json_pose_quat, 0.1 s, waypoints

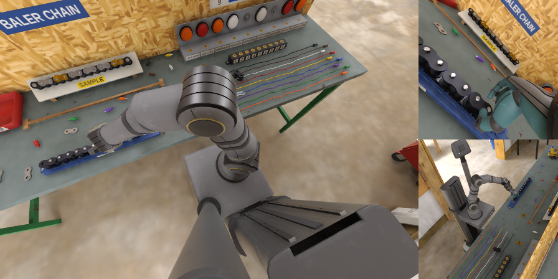R 333 353 51, 3 2 -100, 100 -2 3, 15, tips 14 19 91, 14 57 92, 5 38 53. Base. Camera -9 139 578, 34 -14 -93, -37 -93 0
{"arm": {"position": [0.333, 0.353, 0.051], "rotation": [0.003, 0.712, 0.702, 0.018], "gripper": 0.015, "thumb": [0.014, 0.019, 0.091], "index": [0.014, 0.057, 0.092], "middle": [0.005, 0.038, 0.053]}, "base": [0.000, 0.000, 0.000]}

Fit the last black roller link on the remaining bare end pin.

{"arm": {"position": [0.404, 0.215, 0.070], "rotation": [-0.001, 0.812, 0.583, 0.012], "gripper": 0.020, "thumb": [0.014, 0.017, 0.091], "index": [0.013, 0.062, 0.092], "middle": [0.005, 0.036, 0.062]}}
